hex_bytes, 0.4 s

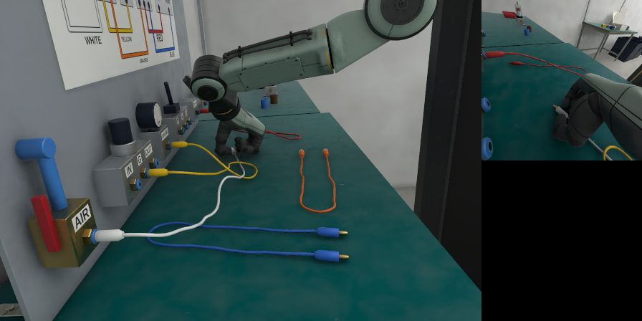R -43 282 830, -29 91 29, 81 7 58, 7, tips 22 38 127, 24 75 129, 8 52 88, -13 49 78. Base. Camera 280, -3 34 94, 100 8 0

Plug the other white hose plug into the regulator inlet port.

8058088027F58017FEFFF80F88C7CD81A76D7CB7FE8007D67FB8067D5800800800
